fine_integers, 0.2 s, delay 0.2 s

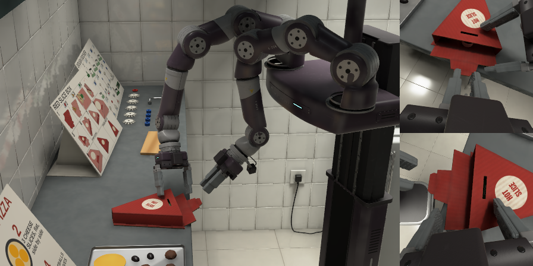R 473 -92 948, 8 57 -82, 97 16 21, 90. L 386 -39 977, 71 -5 -70, -8 -100 0, 20. Base. Camera 918 1354 1824, -31 -86 -41, -94 34 0
47348,-9192,94824,-17039,-21398,-7476,9050,38637,-3895,97690,28692,-1107,12001,2018,0,0,0

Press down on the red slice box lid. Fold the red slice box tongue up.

47048,-8990,94409,-17408,-21059,-7169,8975,38496,-3799,97052,28703,-1171,12006,2018,-3,-7,1
